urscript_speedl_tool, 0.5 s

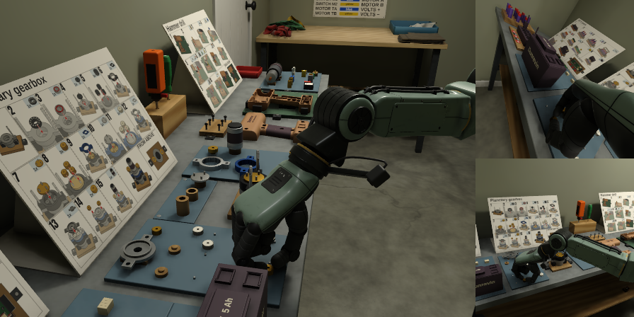R 43 432 537, -6 100 -3, -88 -6 -46, 1, tips 22 40 128, 24 69 130, 8 52 87, -13 49 77. Camera 437, 0 42 91, 100 0 0

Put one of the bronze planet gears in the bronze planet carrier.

speedl(in_tool([0.000, 0.002, -0.035, 0.00, 0.00, 0.00]), a=5)
rq_move(255)
set_thumb([0.002, 0.004, 0.001])
set_index([0.001, -0.005, -0.001])
set_middle([0.000, 0.001, -0.013])
set_ring([0.000, 0.001, -0.010])
